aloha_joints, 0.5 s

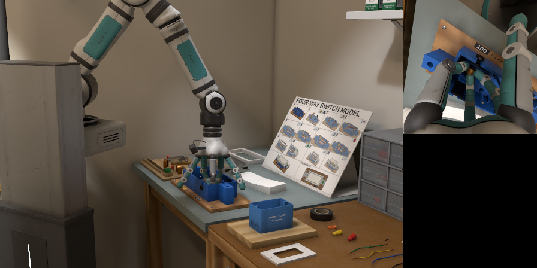R joints 60 27 125 -19 29 -73, 237 -382 41, -14 -8 -99, 85 50 -16, 15, tips 0 -16 147, 100 -33 140, 10 14 147, -8 11 146, -89 -29 146. Torso joints 777. Base. Camera -1103 -1153 521, 84 51 -20, 52 -86 -1
[1.043, 0.477, 2.183, -0.333, 0.505, -1.282, 0.09, 0.000, -0.016, 0.147, 0.100, -0.033, 0.140, 0.010, 0.014, 0.147, -0.008, 0.011, 0.146, -0.089, -0.029, 0.146, 0.777, 0.000, 0.000, 0.000]

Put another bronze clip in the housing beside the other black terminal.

[1.040, 0.441, 2.187, -0.315, 0.537, -1.296, 0.13, 0.000, -0.019, 0.147, 0.109, -0.036, 0.133, 0.010, 0.015, 0.146, -0.010, 0.015, 0.146, -0.103, -0.034, 0.137, 0.777, 0.000, 0.000, 0.000]
